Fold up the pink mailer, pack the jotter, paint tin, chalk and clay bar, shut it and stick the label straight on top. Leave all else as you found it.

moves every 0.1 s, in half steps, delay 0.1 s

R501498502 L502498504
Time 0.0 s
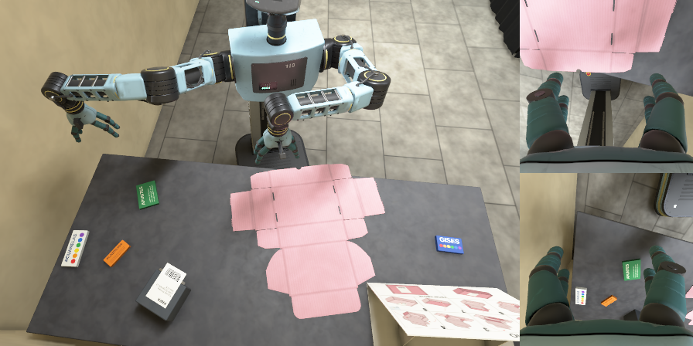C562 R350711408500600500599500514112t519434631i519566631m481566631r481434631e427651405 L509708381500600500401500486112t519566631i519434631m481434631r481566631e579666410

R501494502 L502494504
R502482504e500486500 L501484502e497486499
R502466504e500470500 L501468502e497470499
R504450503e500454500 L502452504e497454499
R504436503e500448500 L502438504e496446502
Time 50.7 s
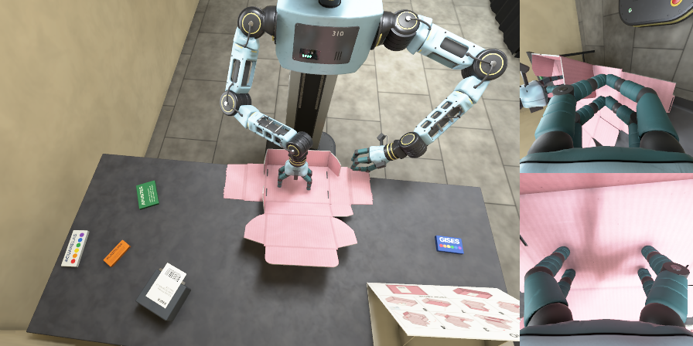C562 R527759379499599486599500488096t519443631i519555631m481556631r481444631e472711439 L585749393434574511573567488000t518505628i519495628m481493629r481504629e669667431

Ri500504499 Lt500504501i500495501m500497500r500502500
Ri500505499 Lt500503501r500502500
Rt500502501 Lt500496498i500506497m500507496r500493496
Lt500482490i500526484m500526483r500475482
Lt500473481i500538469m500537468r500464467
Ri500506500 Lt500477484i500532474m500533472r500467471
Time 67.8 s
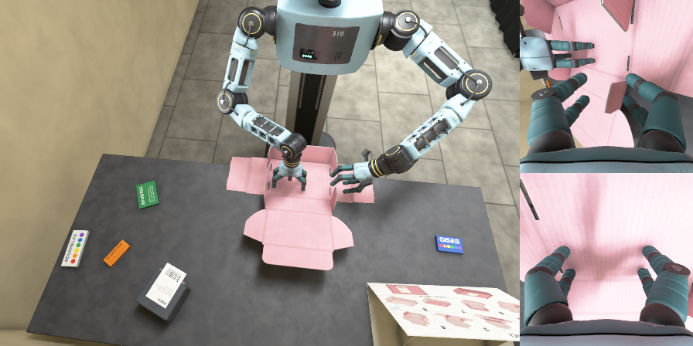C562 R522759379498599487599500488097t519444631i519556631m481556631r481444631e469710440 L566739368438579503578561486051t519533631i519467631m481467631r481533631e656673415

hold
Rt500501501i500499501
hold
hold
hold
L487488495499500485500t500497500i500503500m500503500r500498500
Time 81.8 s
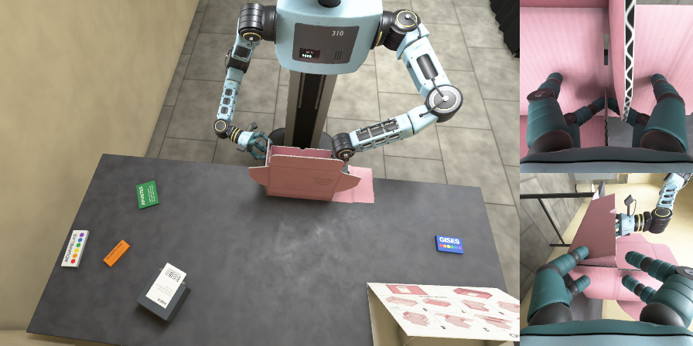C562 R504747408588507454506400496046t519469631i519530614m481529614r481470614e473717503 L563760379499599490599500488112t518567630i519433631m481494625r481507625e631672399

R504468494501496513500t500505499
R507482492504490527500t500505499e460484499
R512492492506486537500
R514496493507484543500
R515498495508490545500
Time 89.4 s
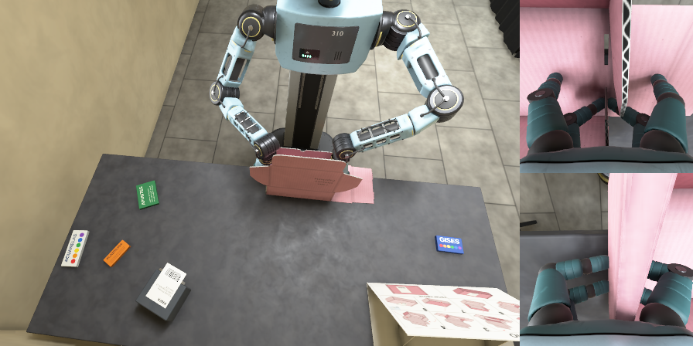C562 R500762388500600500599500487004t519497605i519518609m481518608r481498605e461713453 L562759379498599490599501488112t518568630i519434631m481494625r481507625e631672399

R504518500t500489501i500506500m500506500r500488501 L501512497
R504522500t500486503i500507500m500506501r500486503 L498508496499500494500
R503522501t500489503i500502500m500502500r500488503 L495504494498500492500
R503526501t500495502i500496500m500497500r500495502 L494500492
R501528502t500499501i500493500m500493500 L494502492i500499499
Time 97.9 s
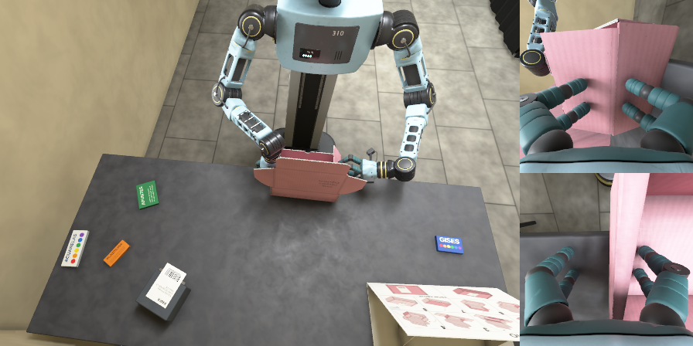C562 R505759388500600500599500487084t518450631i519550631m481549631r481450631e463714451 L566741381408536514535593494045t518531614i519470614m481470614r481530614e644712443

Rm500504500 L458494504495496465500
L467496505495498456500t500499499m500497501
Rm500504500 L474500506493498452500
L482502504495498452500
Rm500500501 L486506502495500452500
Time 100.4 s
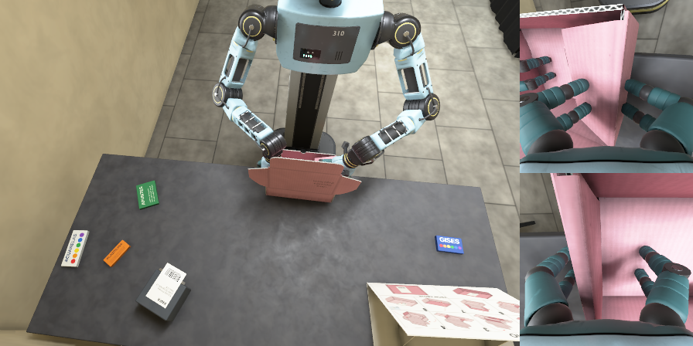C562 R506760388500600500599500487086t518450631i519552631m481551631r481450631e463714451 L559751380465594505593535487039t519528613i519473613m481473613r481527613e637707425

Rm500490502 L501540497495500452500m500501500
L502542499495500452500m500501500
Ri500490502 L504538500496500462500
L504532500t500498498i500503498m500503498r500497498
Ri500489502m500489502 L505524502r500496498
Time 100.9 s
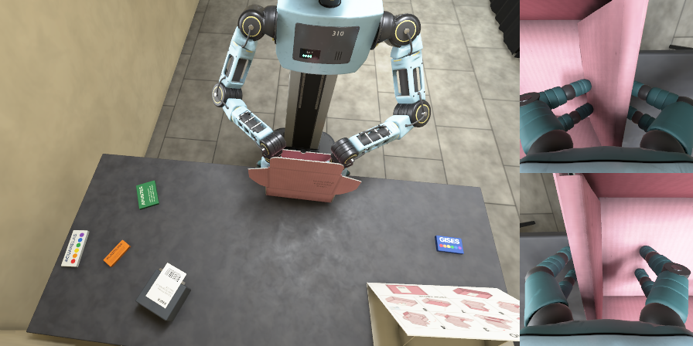C562 R506760388500600500599500487087t518450631i519552631m481552631r481450631e463714451 L560758379496600501599504486035t519526613i519475612m481475612r481525612e627706419

L507518501t500498498i500503498m500503498r500496498
Ri500488502 Lt500497497i500505497m500505497r500495496
Ri500488501m500488501 L506506499t500495496i500506496m500506496r500494495
Lt500493496i500508495m500508495r500493495
Ri500488501 L504502500i500508496r500493496
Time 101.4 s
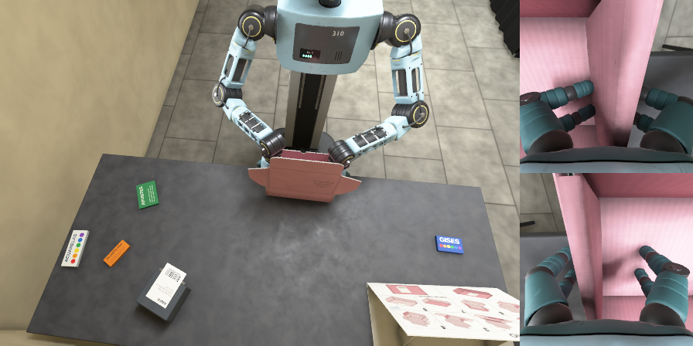C562 R506760388501600500599499487086t518450631i519552631m481551631r481450631e463714451 L561762379500600500599500485027t519521608i519479609m481479609r481520609e626707419

Lm500507497
Ri500487501 Li500508496m500508496r500493496
R498500501500500500500 L498500501t500496498
Li500509495m500509495r500492495
hold
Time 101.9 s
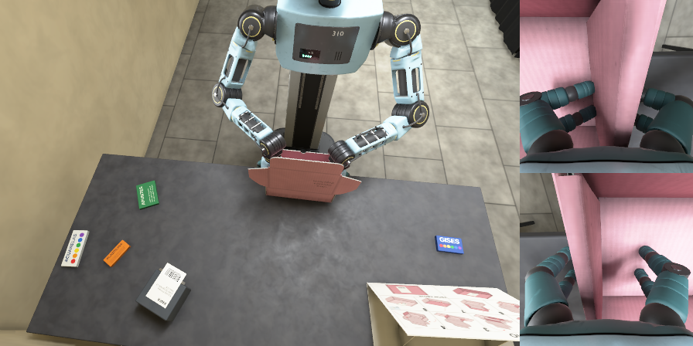C562 R506760388501600500599499487084t518450631i519550631m481550631r481450631e463714452 L562762379500600500599500486022t519519607i519481607m481481608r481519608e627707419

Ri500494501 Lt500495498i500509495m500509495r500491495
Ri500497501m500497501 Lt500495497i500509495m500509495r500490494
Ri500499500m500500501 Lt500495497i500509495m500509495
R500508504501500506500i500502500m500502500 L504498503t500495497i500509495m500509495r500491494
R498514505501500511500i500504500m500504500 L508498503r500491494
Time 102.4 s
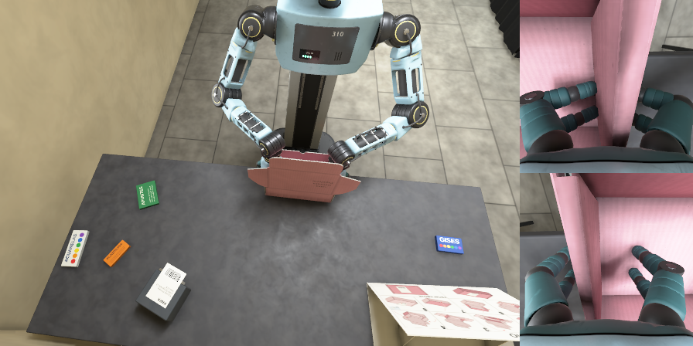C562 R506759388502600500599498487076t518450631i519542632m481542632r481450631e463714452 L562762379500600500599500486017t519517607i519484607m481484607r481517607e627707419

R498516505501500513500i500505500m500505500 L510498502i500508495r500491494
R498516505i500506500m500506500 Lt500496496m500507495r500491493
Ri500506500m500506500 L506496499i500508495m500507495
Ri500506500m500506499 L506494499t500496496r500491493
Ri500506500m500506499 L506494499i500507494m500507495
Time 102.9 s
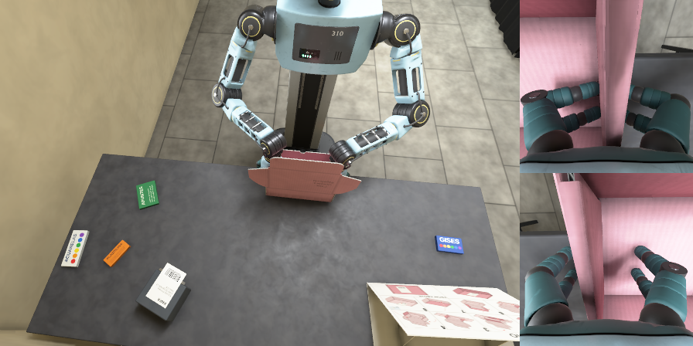C562 R505759388498600499599501487081t518450631i519546631m481547632r481450631e463714451 L563762379500600500599500486011t519514606i519487606m481488606r481514606e628707419

Ri500506500m500506499 L506492499t500496496r500491493
Ri500506500 Lt500493495i500511493m500510494r500487492
Ri500506500m500506500 L502492499t500491494i500512494m500511494r500486491
Ri500506500 L500492500t500491494m500511494r500486491
Ri500507500 L500492500i500511493m500511493r500486489
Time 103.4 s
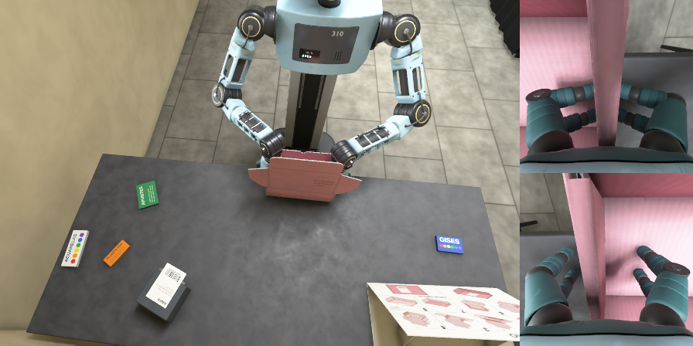C562 R505759388499600500599501487083t518450631i519549631m481550631r481450631e463714451 L564762379500600500599500486004t519511605i519491605m481491605r481511606e629706419

Rm500505500 L501492502t500492494i500512492m500511492r500485488
Ri500507500 L501492502i500512491m500512491r500485487
Ri500507500m500505500 Lt500491493i500513490m500512490r500485486
Ri500507500 L500494500m500513489r500484485
hold
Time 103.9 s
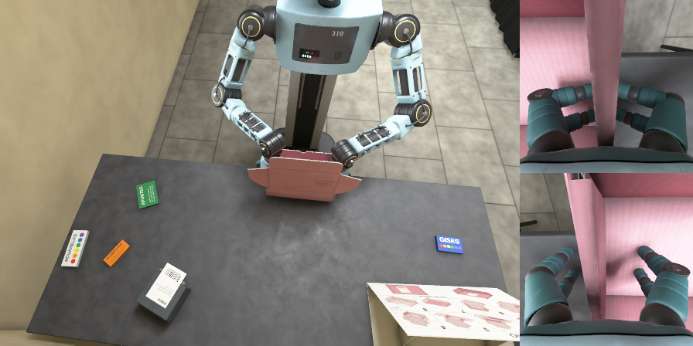C562 R505759388499600500599501487084t518450631i519550631m481550631r481450631e463714451 L564761379500600500599500486003t519510606i519491606m481491606r481510607e629706419

Ri500507500 Lt500490491i500514488m500514488r500483484
Ri500508500
hold
L500498500t500493494i500510492m500510492r500488489
L500506500t500498499i500503499m500503499r500497498
L501514502t500502500i500498500m500498500r500502500
Rm500504499 L501518502t500503500i500496500m500496500r500503500
L499520503t500503499m500496499r500503499
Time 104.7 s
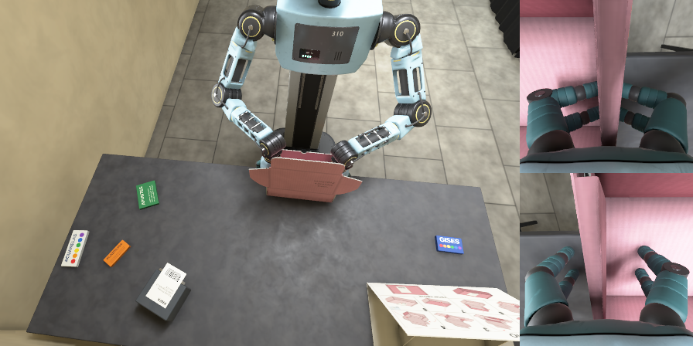C562 R505759388499600500599501487084t518450631i519550631m481554631r481450631e463714451 L564762379500600500599500486008t519513607i519489606m481489607r481513607e629707420

Ri500509499m500499500 L501522502
Rm500497500 L501520502
Rm500496500 L503524501i500499500
L503526501
L504528500
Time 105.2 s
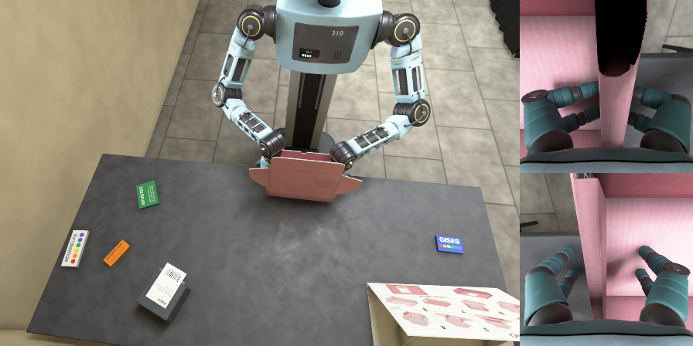C562 R505759388499600500599501487085t518450631i519551631m481552631r481450631e463714451 L563764379500600500599500485013t519515607i519487606m481487606r481516607e628707420

L504528500
hold
Ri500507500m500499501
Lt500499499
Ri500506500
hold
Ri500505500 Lt500502502i500500503m500500503r500502502
R503506501 L505518502i500502503m500502503
R503492501 L505506502i500503502
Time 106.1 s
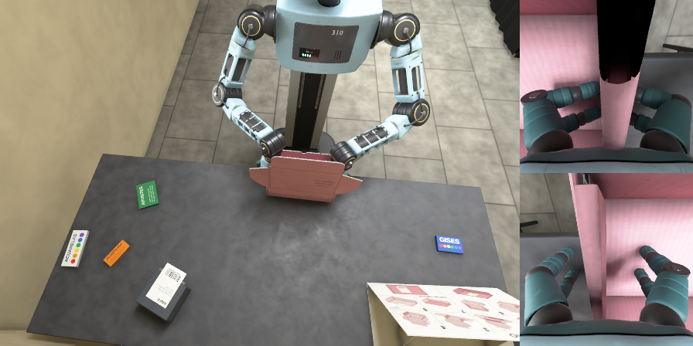C562 R505759389499600500599501487086t518450631i519552631m481551631r481450631e463714451 L563764379499600499599500485014t519516607i519486608m481487607r481517608e628707420

R503474501i500504500 L505502502t500501501i500504501m500504501
R503456501 L504500500i500505500m500505500
R501440497i500497500 L504502498i500505500m500505500
R500432491501500502500i500495500e491476467 L501502493i500501499m500501499r500499500
R499428478e482460451 L500502480t500493496i500510492m500510492r500489493
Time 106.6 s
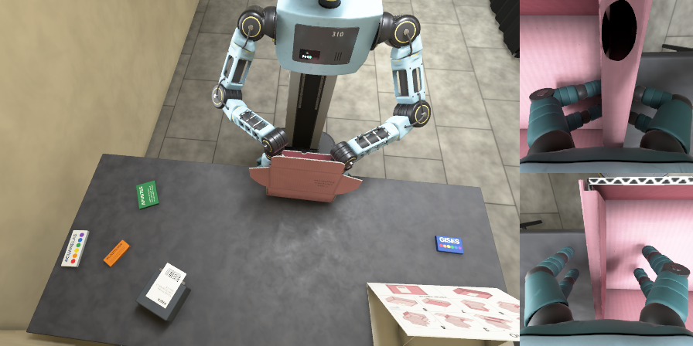C562 R505753388496600500599504487090t518450631i519555631m481550631r481450631e463713449 L564764379500600500599500485011t519517609i519491609m481491609r481517609e628707420

R496428464e477446438 L500502467500498500500t500487490i500517483m500517483r500481484
R495434452e479440432 L498502453t500485487i500519479m500520479r500479480
R494444441500498500500e484436432 L495500443t500487489i500517481m500518480r500481482
R494456435e493436437 L494500439500498500500i500517482m500518481r500481483
R493466433e499440445 L494500436
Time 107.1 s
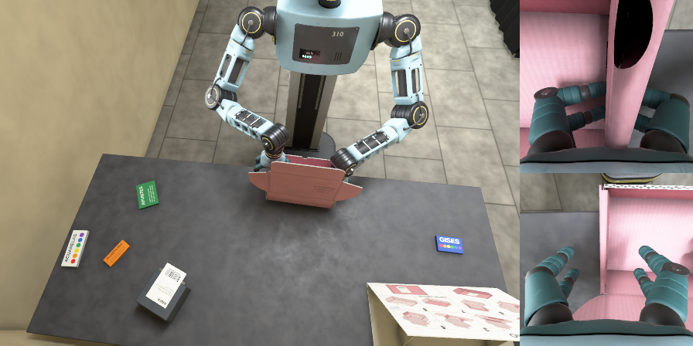C562 R504739381495600501599505487086t518450631i519551631m481550631r481450631e459703437 L563764371500600500599500486003t519514606i519495607m481494607r481513607e625706417

R493476443500498500500e505454458 L495502447500498500500t500488490
R495484456 L497504460500498500500
R496490473 L498504477
L501504488
hold
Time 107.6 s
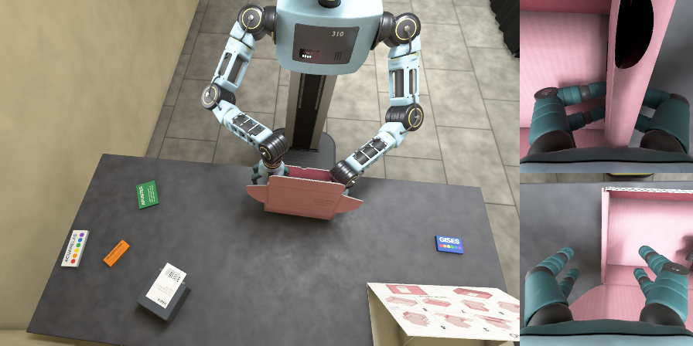C562 R503734369495600501599505489086t518450631i519551631m481550631r481450631e460693428 L561764361500600500599500487003t519514606i519495607m481494607r481513607e618702412

hold
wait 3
L501500502500500500500
hold
hold
R501500502 L501500502
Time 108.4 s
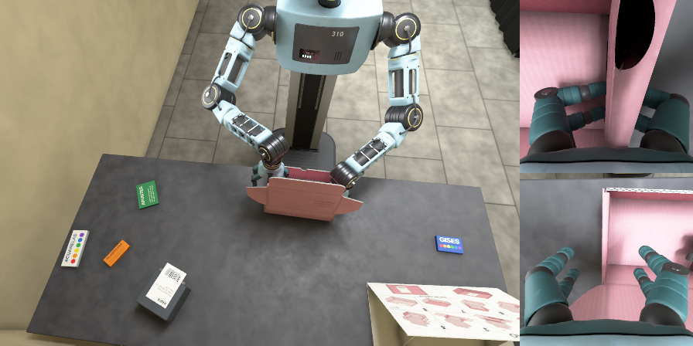C562 R503734368495600501599505489086t518450631i519551631m481550631r481450631e460694428 L561764360500600500599500487003t519514606i519495607m481494607r481513607e618702412

L501498502
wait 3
R456500510499498498500t500497500i500502500m500503500r500497500 Lt500489492i500514486m500516483r500483485
R410500516 Lt500495497i500507495m500508494r500492495
R376502518i500502500 L499486503t500501500i500499500m500499500r500501500
R367506523501496497500 L499474503t500503500i500497500m500497500r500503500
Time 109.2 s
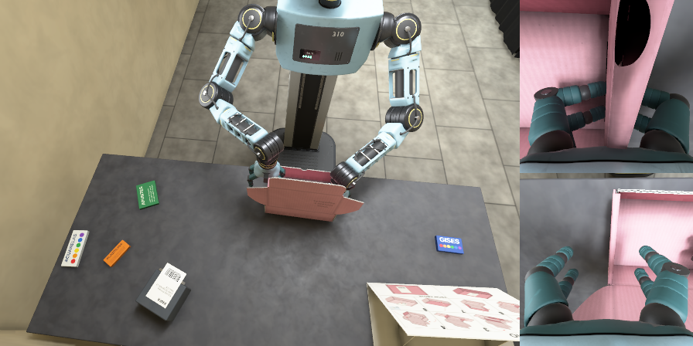C562 R494734370496600500599504489089t518447631i519552631m481552632r481448631e452693434 L562764360500600500599500487004t519515607i519495607m481494608r481514607e618702412

R373516535500488496500 L501456502t500504499i500496499m500496499r500504499
R387524546501482493500 L503442501t500510502i500482500m500483500r500510501
R421520539499484494500 L504422503t500510503i500481501m500481500r500510502
L501408502t500505502i500487502m500487501r500506502
L501406502i500495501m500495501
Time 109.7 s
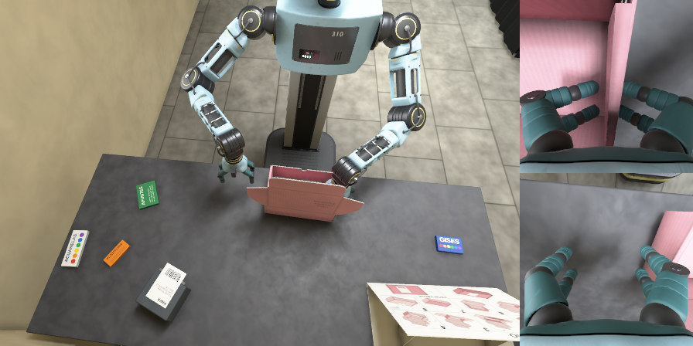C562 R472738377500600500600500497090t518447631i519553631m481553632r481447631e440690446 L561754360500600499599500487028t519524609i519480608m481480608r481522608e620700411

L501416502502498499500
L500434504502492499500
L495452509502486499500
L488464517500484500500
L481470525500482500500e495492494
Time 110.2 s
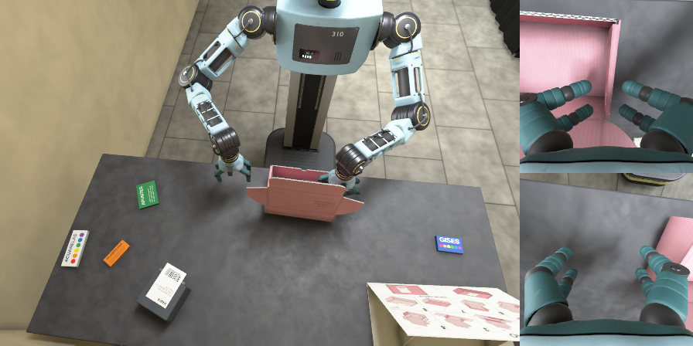C562 R470738378501600500600499499090t518447631i519553631m481553632r481447631e439690447 L561737361500600500600500492034t519525609i519476609m481475609r481525609e620697407

L472474535500480500500e496488491
L465476543500480500500e496484486
L456478552501480502500e495480485
L448480560501480502500e490476483
L441482567501480502500e484474481
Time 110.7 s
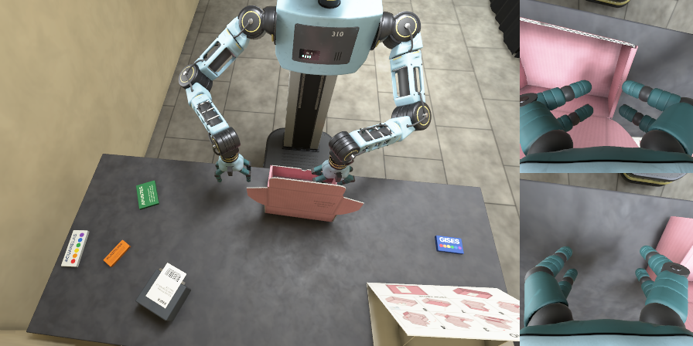C562 R470738378501600500600499499090t518447631i519553631m481553632r481447631e439690447 L555733368500600499600500505034t519525609i519476609m481475609r481525609e619694406

L436484576502480499500e476472478
L429484584502482499500e468466475
L423486589503482501500e456468477
L417490596501480502500e446468479
L412492601501480502500e432482488
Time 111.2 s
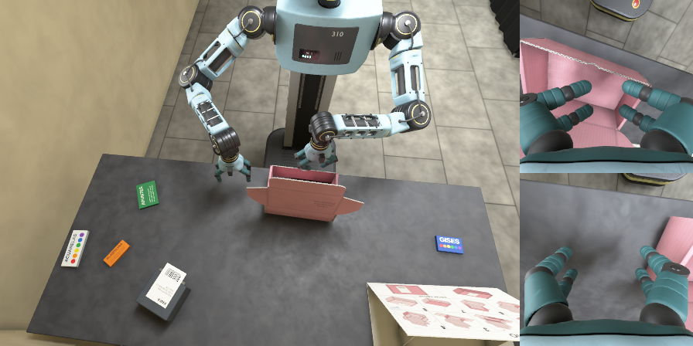C562 R470738378501600500600499499090t518447631i519553631m481553632r481447631e439690447 L541729384501600499598500519034t519525609i519476609m481475609r481525609e614688401

L407494608501480502500e419480492
L407494608501482502500e413486499
L434496580e435490502
L465498543501494502500
hold
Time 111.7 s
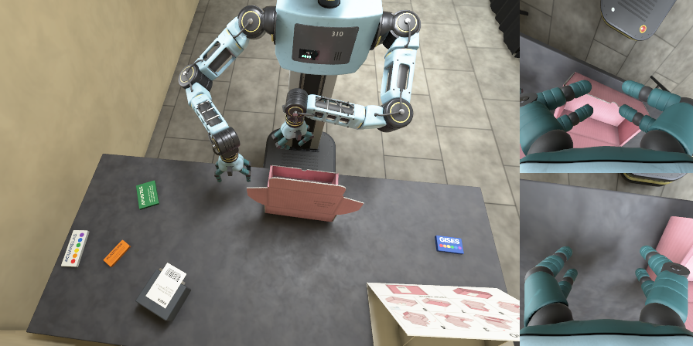C562 R470738378501600500600499499090t518447631i519553631m481553632r481447631e439690447 L522728406500600499594500533034t519525609i519476609m481475609r481525609e597684400

hold
hold
hold
hold
hold
